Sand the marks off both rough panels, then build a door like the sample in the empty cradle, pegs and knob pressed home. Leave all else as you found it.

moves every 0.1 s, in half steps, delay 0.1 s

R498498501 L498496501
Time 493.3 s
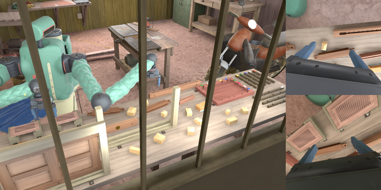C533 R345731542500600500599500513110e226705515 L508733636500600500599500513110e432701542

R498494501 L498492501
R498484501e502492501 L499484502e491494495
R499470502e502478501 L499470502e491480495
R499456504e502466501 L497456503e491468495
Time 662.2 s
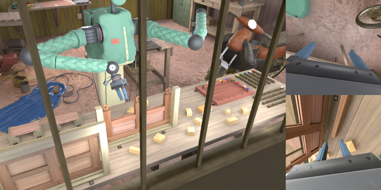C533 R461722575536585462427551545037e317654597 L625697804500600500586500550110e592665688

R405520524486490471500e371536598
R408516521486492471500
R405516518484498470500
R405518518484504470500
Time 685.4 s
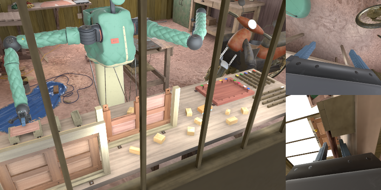C533 R309753540543500410500600500037e255662674 L624696804500600500586500550110e591665687

hold
hold
R502494501500500500463
hold
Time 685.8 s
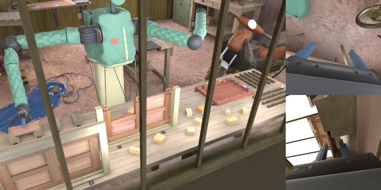C533 R309753539543500410500600500037e256661672 L624696804500600500586500550110e591666687

R501496502
hold
hold
hold
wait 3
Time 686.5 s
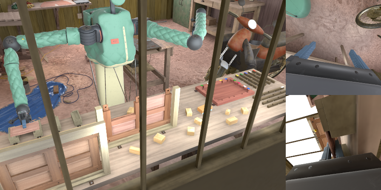C533 R309753539543500410500600500013e256661672 L624696804500600500586500550110e591666687

R499486502
R499474502
R501460504501504496500
R502452507502508492500
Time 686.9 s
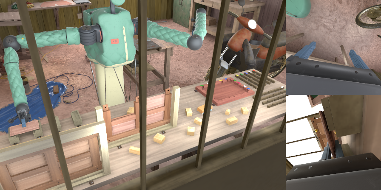C533 R309750539543500410500600500013e255661673 L624696804500600500586500550110e591666687

R501458511506514487500
R502466513508520481500e493508531
R509472513509524478500e492512527
R511476512511526478500e495508517
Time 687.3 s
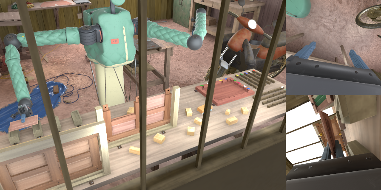C533 R310742541531501405512599505013e253660681 L624697804500600500586500550110e591666687

R517476511511526476500e498504508
R522476511511526476500e501506498
R527474508511526476500
R531472507511526476500
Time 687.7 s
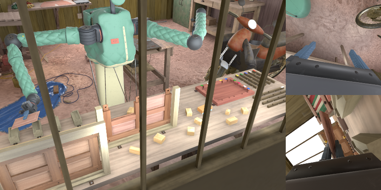C533 R314737543513505401531595509013e252662685 L624696804500600500586500551110e591666687

R534472504509526476500
R539472503511528476500
R543470502511526478500
R549470504511526476500
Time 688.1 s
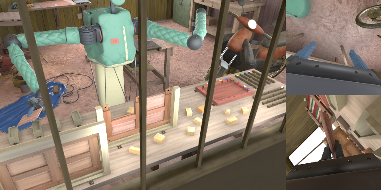C533 R321732543494513401549587509013e253662682 L624696804500600500586500550110e591666687

R549470502511526476500
R556470502511526476500
R558470500511526478500
R563468498511528476500
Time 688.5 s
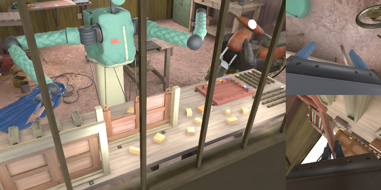C533 R333727543479524405565576505013e256662672 L624696804500600500586500550110e591666687

R563468498511526476500
R566466496509526476500
R568466497509526478500
R574464497511526478500
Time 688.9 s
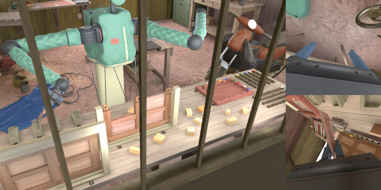C533 R347721542466537414578563496013e262664657 L624696804500600500586500550110e591666687

R574466497511526476500
R579466494511528476500
R579466494511526478500
R581464495511526476500
